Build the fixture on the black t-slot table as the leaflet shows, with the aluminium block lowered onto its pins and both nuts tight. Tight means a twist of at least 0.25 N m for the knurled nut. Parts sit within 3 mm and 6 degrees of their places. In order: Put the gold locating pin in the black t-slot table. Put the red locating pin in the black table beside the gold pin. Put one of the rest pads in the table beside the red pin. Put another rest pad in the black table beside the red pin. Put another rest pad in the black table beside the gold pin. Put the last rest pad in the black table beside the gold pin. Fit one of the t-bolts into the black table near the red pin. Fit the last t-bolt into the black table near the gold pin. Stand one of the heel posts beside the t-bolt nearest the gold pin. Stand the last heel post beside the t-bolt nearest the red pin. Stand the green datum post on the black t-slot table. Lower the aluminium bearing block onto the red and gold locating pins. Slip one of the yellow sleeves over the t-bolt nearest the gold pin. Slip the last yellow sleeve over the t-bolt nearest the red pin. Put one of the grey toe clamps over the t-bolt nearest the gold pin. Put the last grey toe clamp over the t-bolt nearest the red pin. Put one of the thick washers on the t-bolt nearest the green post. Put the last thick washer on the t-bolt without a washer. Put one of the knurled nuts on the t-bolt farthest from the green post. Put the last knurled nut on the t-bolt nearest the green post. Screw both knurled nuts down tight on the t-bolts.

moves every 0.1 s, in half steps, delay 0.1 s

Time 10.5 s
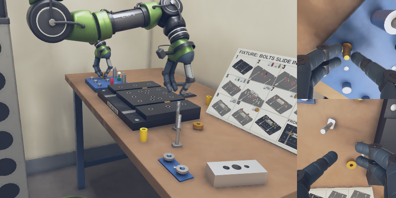C519 R524558448500600500439500579026t500478646i512521646m488521646e436511425 L442589603501600499592499461011t500514645i512486647m488486647e398512531

Lt500495500i500505500m500505500
Lt500500499i500500499m500505500
Lt500501499i500500499m500505500
Lt500496498i500505498m500501499
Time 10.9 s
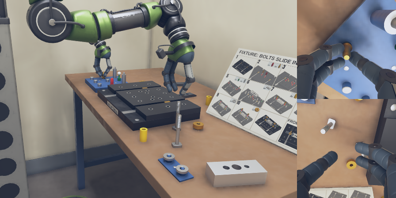C519 R524558448500600500439500579026t500478646i512521646m488521646e436511425 L442588603501600499592499461005t500512646i512488647m488492647e398512531

Lt500490497i500508498m500504498
Lt500487495i500511496m500506496
Lt500488495i500512496
Lt500490496i500513495
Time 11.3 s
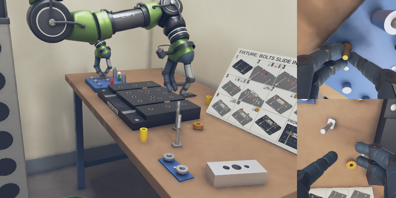C519 R524558448500600500439500579026t500478646i512521646m488521646e436511425 L442589603501600499592499461000t500509645i512488647m488496645e398512531

L500490498
L500474498i500514494
L509456489t500491496
L522444468502500502500
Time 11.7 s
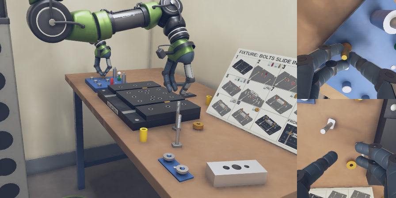C519 R524558448500600500439500579026t500478646i512521646m488521646e436511425 L442587603501600499592499461000t500508645i512488647m488498644e398512531

L542444441
L560456416504500502500
L573468401
L580480393502500502500
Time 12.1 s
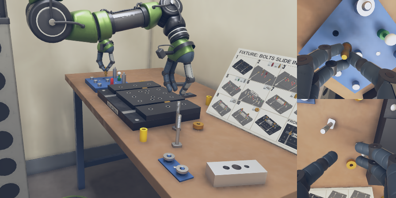C519 R524558448500600500439500579026t500478646i512521646m488521646e436511425 L446580598499600500592501461000t500508645i512488647m488498644e396511525

L582486390502500502500
L582488390502500502500
L582488390504500500500
L582488390504500500500
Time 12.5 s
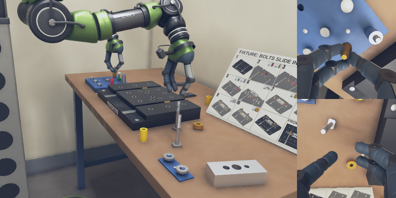C519 R524559448500600500439500579026t500478646i512521646m488521646e436511425 L461576579497600502592504461000t500508645i512488647m488498644e390511520

L582488390
L582488388502500500500
L584488388502500500500
L584488388502500502500
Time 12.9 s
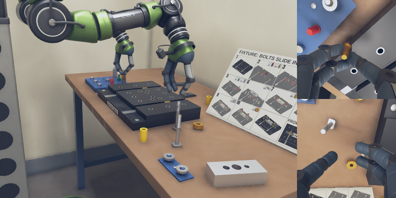C519 R524558448500600500439500579026t500478646i512521646m488521646e436511425 L474575561496600505592506461000t500508645i512488647m488498644e386511522

L584488390502500502500
L584490390502500502500
L582494394502500500500
L575500399502500500500
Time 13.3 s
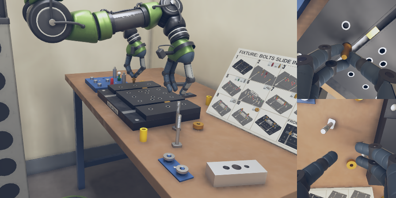C519 R524558448500600500439500579026t500478646i512521646m488521646e436511425 L488573543494600507592508461000t500508645i512488647m488498644e391511527

L562510416502500500500
L545520437
L527522462t500492497i500515494
hold
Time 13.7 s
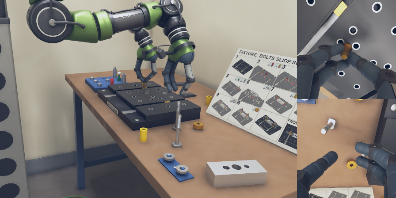C519 R524559448500600500439500579026t500478646i512521646m488521646e436511425 L499574529493599508592509461000t500508645i512488647m488498644e401512528

hold
hold
hold
L498500500
L500504500
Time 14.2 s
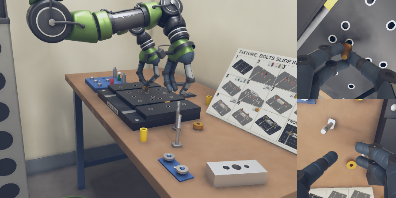C519 R524558448500600500439500579026t500478646i512521646m488521646e436511425 L501576527494599508592509461000t500508645i512488647m488498643e402511528

L500508500498500498500
L502512500
L502514500
L500514500498500498500
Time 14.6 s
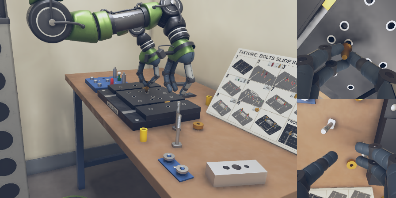C519 R524559448500600500439500579026t500478646i512521646m488521646e436511425 L501577527494600507592508461000t500508645i512488647m488498643e402511528

L500512500
L498514500
L498514500
L498514500
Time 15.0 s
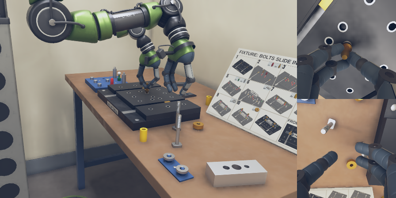C519 R524559448500600500439500579026t500478646i512521646m488521646e436511425 L502580527495600507592507461000t500508645i512488647m488498643e403511528

L498510500
hold
hold
hold
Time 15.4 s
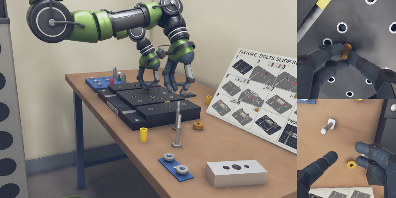C519 R524559448500600500439500579026t500478646i512521646m488521646e436511425 L502582527495600506592507461000t500508645i512488647m488498643e403511528

Lt500495498i500510496m500501500
Lt500499500i500502499
Lt500501500i500499500m500499500
Lt500502500i500498500m500497500
Lt500504500i500497500m500496500
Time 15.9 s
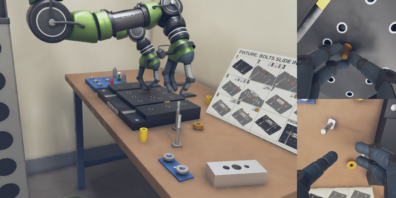C519 R524559448500600500439500579026t500478646i512521646m488521646e436511425 L502582527495600506592507461000t500509645i512487647m488498644e403511528

Lt500506500i500495500m500492501
Lt500513500i500490499m500485502
Lt500510500i500493499m500485502
Lt500507500i500496499
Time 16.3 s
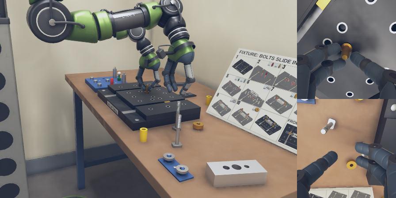C519 R524559448500600500439500579026t500478646i512521646m488521646e436511425 L502582527495600506592507461014t500516645i512481647m488490645e403511528

Lm500494501
hold
hold
L498494500m500499500
L498474500
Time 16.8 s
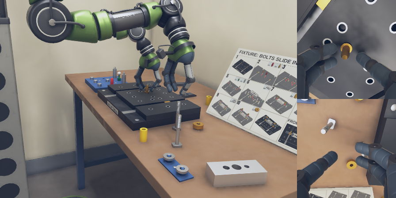C519 R524559448500600500439500579026t500478646i512521646m488521646e436511425 L502582527495600506592507461028t500523645i512477646m488479646e403511528

L491454509
L472440530
L448442554498500500500
L426458579496500498500
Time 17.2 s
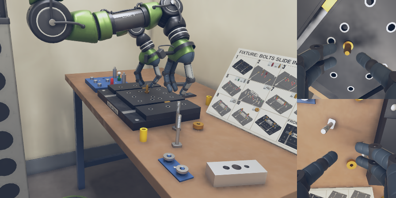C519 R524559448500600500439500579026t500478646i512521646m488521646e436511425 L501577528495600506592507461029t500523645i512477646m488478646e401511528

L413476594
L407492602496500498500
L404500603496500498500
L404504603496500498500
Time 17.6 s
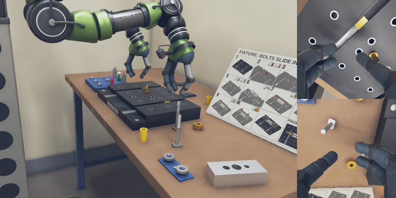C519 R524558448500600500439500579026t500478646i512521646m488521646e436511425 L490571540496600504592505461029t500523645i512477646m488478646e390511527

L404506605498500496500
L404506603498500498500
L405510601498500498500
L413520596498500498500
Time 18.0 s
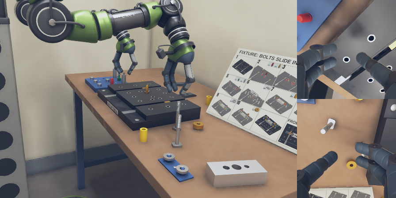C519 R524559448500600500439500579026t500478646i512521646m488521646e436511425 L473572559499600502592502461029t500523645i512477646m488478646e384510520

L424534583498500498500
L444546560
L465546538
L483534517
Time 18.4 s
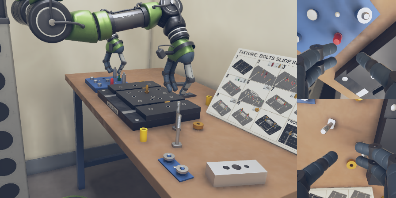C519 R524558448500600500439500579026t500478646i512521646m488521646e436511425 L460577573501600500592499461029t500523645i512477646m488478646e386510516

hold
L496504502
hold
L498498500
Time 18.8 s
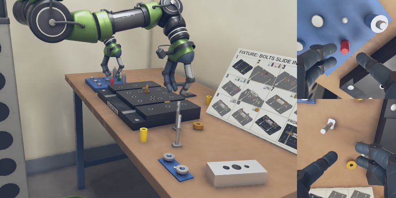C519 R524558448500600500439500579026t500478646i512521646m488521646e436511425 L458581575500600500592500461029t500523645i512477646m488478646e388510517

Lt500499500i500501500m500501500
L500512498t500495500i500504500m500504500
L500530498498500500500
L498544498t500499500i500501500m500501500
L498546500t500496498i500504499m500504499
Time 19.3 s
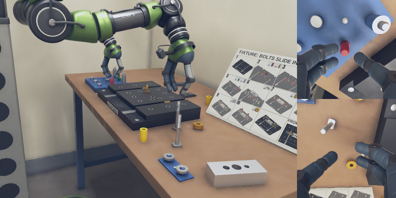C519 R524558448500600500439500579026t500478646i512521646m488521646e436511425 L458583575500600500592500461021t500519645i512480646m488481646e388510517

L498534500t500499500i500500501m500499500
Lt500495499i500503499m500503499
Lt500492498i500506499m500505499
L498502498t500502501i500501500m500500501
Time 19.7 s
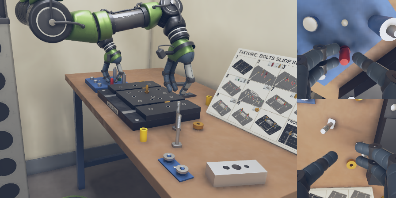C519 R524558448500600500439500579026t500478646i512521646m488521646e436511425 L458589575500600499592500461017t500516644i512482646m488483646e389511518

L498500498
hold
Lt500496500i500504500m500504500
Lt500495500i500504500m500505500
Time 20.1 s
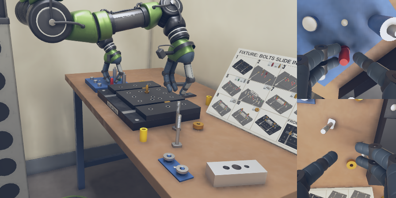C519 R524558448500600500439500579026t500478646i512521646m488521646e436511425 L458589575500600499592500461019t500519645i512483646m488483647e389511518

Lt500495500i500504500m500505500
Lt500496500i500504500m500505500
Lt500495500i500504500m500505500
Lt500501500i500502500m500501500
Lt500497498i500502499m500503498
Lt500493497i500505498m500506497
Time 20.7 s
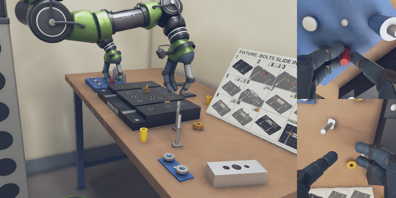C519 R524558448500600500439500579026t500478646i512521646m488521646e436511425 L458589575500600499592500461008t500513646i512488647m488488647e389511518

Lt500489496i500506497m500507497
Lt500491496i500506497
Lt500491496i500507497m500507497
hold
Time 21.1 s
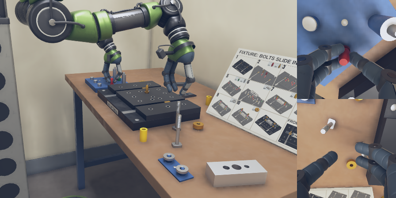C519 R524558448500600500439500579026t500478646i512521646m488521646e436511425 L458589575500600499592500461005t500511645i512488646m488489646e389511518

Lt500493497i500508497
hold
L498494500
L498478500
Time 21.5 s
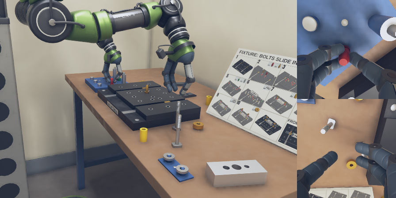C519 R524558448500600500439500579026t500478646i512521646m488521646e436511425 L458589575500600499592500461005t500511645i512488646m488489646e389511518

L502462494
L516444477
L535436454
L555440430
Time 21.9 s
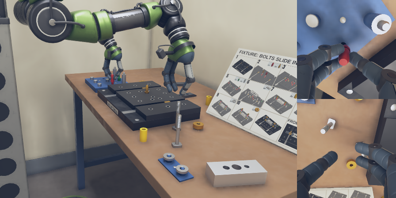C519 R524558448500600500439500579026t500478646i512521646m488521646e436511425 L460583574500600500592500461005t500511645i512488646m488489646e388510517

L572448413
L581458404
L583464398
L585468398
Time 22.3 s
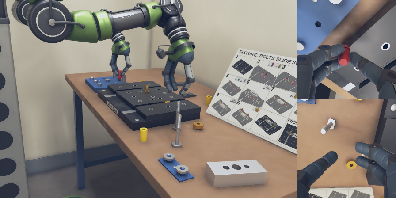C519 R524558448500600500439500579026t500478646i512521646m488521646e436511425 L471575560499600500592501461005t500511645i512488646m488489646e384510519

L586470396
L588470396
L586470396
L588468396
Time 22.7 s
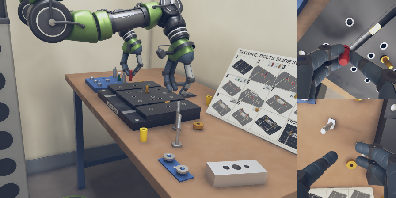C519 R524558448500600500439500579026t500478646i512521646m488521646e436511425 L485570544499600500592501461005t500511645i512488646m488489646e386511524

L586470396
L586478396
L583492400
L570522413
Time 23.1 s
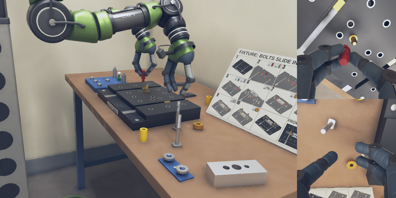C519 R524559448500600500439500579026t500478646i512521646m488521646e436511425 L500566527500600500592500461005t500511645i512488646m488489646e396512528

L555544432
L533558456
L516552477
L505534490
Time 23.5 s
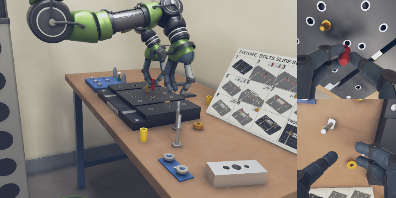C519 R524559448500600500439500579026t500478646i512521646m488521646e436511425 L509573517499600500592501461005t500511645i512488646m488489646e406511528

hold
hold
hold
hold
L498502502502498500500
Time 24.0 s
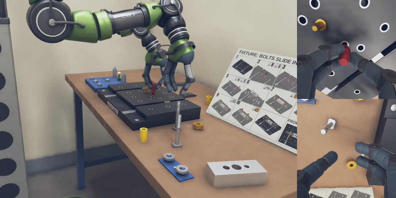C519 R524559448500600500439500579026t500478646i512521646m488521646e436511425 L509576516500600499592500461005t500511645i512488646m488489646e407511528

L498506500504498504500
L498510500504500506500
L498512500504500506500
L498514500
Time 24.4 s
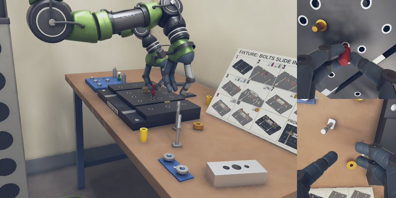C519 R524559448500600500439500579026t500478646i512521646m488521646e436511425 L509578516498600501592503461005t500511645i512488646m488489646e408511528

L500514500502500502500
L498514500
L498514500
L498514500
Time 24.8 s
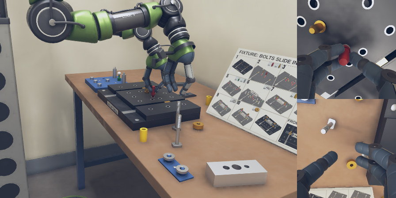C519 R524559448500600500439500579026t500478646i512521646m488521646e436511425 L509580516496600502592504461005t500511645i512488646m488489646e410511527

L498514500
L498510500
Li500509496m500506498
hold
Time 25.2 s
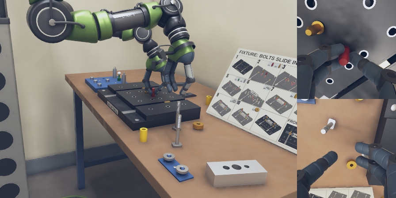C519 R524559448500600500439500579026t500478646i512521646m488521646e436511425 L509582516496600502592504461005t500511645i512488646m488489646e410511527

hold
Lt500494497i500507497m500505498
Lt500497499i500503499m500502499
Lt500501500i500499500m500499500
Lt500502500i500498500m500498500
Lt500503500i500497500m500497500
Lt500504500i500496500m500496500
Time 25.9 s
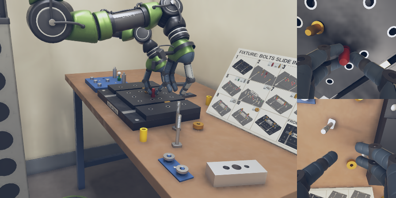C519 R524559448500600500439500579026t500478646i512521646m488521646e436511425 L509582516496600502592504461009t500513645i512487646m488488646e410511527

Lt500511500i500489500m500488500
Lt500511500m500488500
Lm500491500
Lm500496500
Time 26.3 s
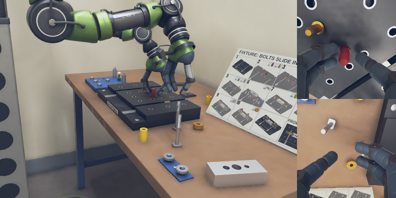C519 R524559448500600500439500579026t500478646i512521646m488521646e436511425 L509582516496600502592504461029t500523645i512477646m488477646e410511527

Lm500499500
hold
L498498500
L498484500
L496464502t500500501
L481442513500506500500
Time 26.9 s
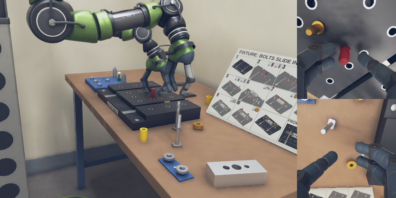C519 R524559448500600500439500579026t500478646i512521646m488521646e436511425 L509581516496600502592504461033t500526645i512476646m488475646e410511527

L462430527500512500500
L436442550498520500500
L413464566498526498500
L400490579498530498500
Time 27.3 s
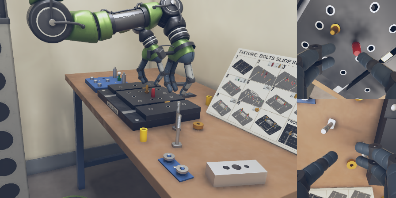C519 R524559448500600500439500579026t500478646i512521646m488521646e436511425 L503572521497600502589504455033t500526646i512476646m488475646e404511528

L394508583498532498500
L392516583498532500500
L392520583498532500500
L394520583500532500500
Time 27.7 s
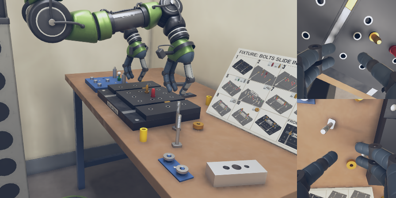C519 R524558448500600500439500579026t500478646i512521646m488521646e436511425 L486573534498600501580502440033t500526646i512476646m488475646e390511527

L394522583500532500500
L394522583500534498500
L392522583500534500500
L392522583500534500500
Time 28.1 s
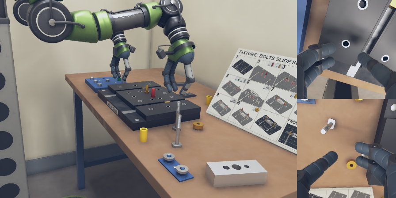C519 R524559448500600500439500579026t500478646i512521646m488521646e436511425 L469576548500600500568501426033t500526646i512476646m488475646e382510521

L392524583500532500500
L396528577500530500500
L405532571500528500500
L424538557500522502500
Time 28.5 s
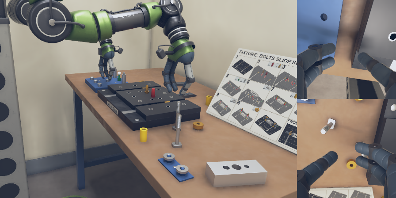C519 R524558448500600500439500579026t500478646i512521646m488521646e436511425 L452580561501600500554499416033t500526646i512476646m488475646e383509515

L445540542500516502500
L468532524502510502500
L485518513
hold
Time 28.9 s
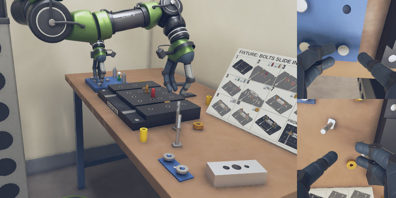C519 R524558448500600500439500579026t500478646i512521646m488521646e436511425 L444586567501600499546499411033t500526646i512476646m488475646e387510514

hold
hold
L498514498500500502500t500497499i500502500m500502500
L498524498t500496499i500504500m500504500
L498532498t500496500m500504500
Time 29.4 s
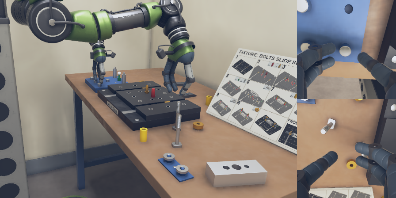C519 R524558448500600500439500579026t500478646i512521646m488521646e436511425 L444587567500600500545500411032t500525646i512476646m488475646e388510514

L498528500t500498500i500501500m500501500
L498520498i500501500m500502500
Lt500498499i500502500m500502500
Lt500500501i500501500m500501500
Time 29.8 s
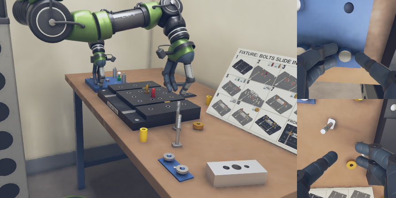C519 R524558448500600500439500579026t500478646i512521646m488521646e436511425 L443592567500600500545500411026t500522645i512479646m488479646e388510516

Lt500497500i500502500m500501500
Lt500494498i500504499m500504499
Lt500501500i500500501m500500501
Lt500497501i500504501m500504501
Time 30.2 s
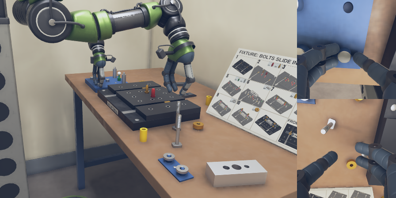C519 R524559448500600500439500579026t500478646i512521646m488521646e436511425 L443592567500600500545500411021t500519645i512481646m488481646e388510516

Li500503501m500503501
Li500504500m500504500
Lt500495500i500505500m500506500
Lt500495500i500502500m500505500
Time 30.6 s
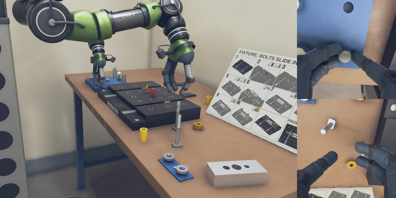C519 R524558448500600500439500579026t500478646i512521646m488521646e436511425 L443592567500600500545500411015t500516646i512484647m488485647e388510515

Lt500497500i500500499m500501500
Lt500497498i500503498m500502498
Lt500494497i500507498m500505498
L498494502t500492496i500509497m500507497
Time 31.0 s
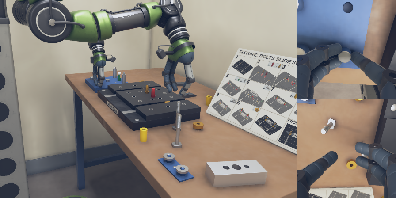C519 R524559448500600500439500579026t500478646i512521646m488521646e436511425 L444592567500600500545500411012t500515645i512485646m488486647e388510515

L498476502i500508498
L506452494500504500500
L523430482500510500500
L547426461500520500500
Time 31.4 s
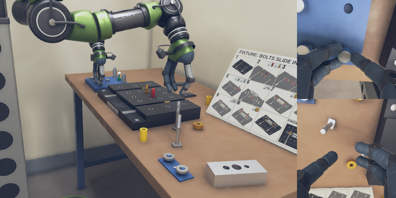C519 R524558448500600500439500579026t500478646i512521646m488521646e436511425 L444588567500600500544500410010t500514645i512485647m488487646e388510515

L570434441500530500500
L589450426500538500500
L602462419498544500500
L608472415498546500500
